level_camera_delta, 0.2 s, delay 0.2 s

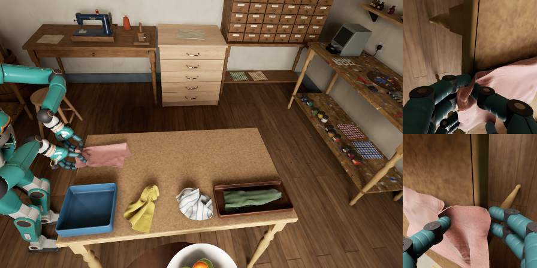R -561 989 775, 53 82 21, -82 56 -10, 49, tips 0 -33 145, 12 32 147, -12 32 147. L -588 981 867, 47 88 -8, 88 -46 13, 0, tips 0 5 143, 12 -6 145, -12 -6 145. Base. Camera 1000, 5 69 72, 100 -7 0

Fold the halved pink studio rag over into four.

R500500500500500500501t500500500i500500500m500500500 L498501500500500501501t500485492i500513494m500513494 B500500500
